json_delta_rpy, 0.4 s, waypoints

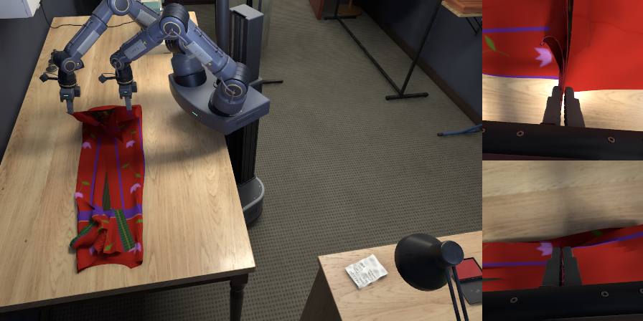R 617 -228 979, 18 -2 -98, -49 -87 -8, 3. L 407 -109 976, 6 3 -100, -49 -87 -6, 4. Base. Camera 909 1184 1980, -48 -52 -71, -76 65 4

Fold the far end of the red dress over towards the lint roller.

{"right": {"position": {"x": 0.2, "y": -0.2, "z": -0.2}, "rotation": {"roll": 0.3, "pitch": 0.3, "yaw": 0.0}, "grip": 0.03}, "left": {"position": {"x": -0.1, "y": -0.9, "z": -0.1}, "rotation": {"roll": 0.5, "pitch": -0.2, "yaw": 0.0}}, "base": {"forward": 11.8, "left": 20.8, "turn_left": 0.0}}
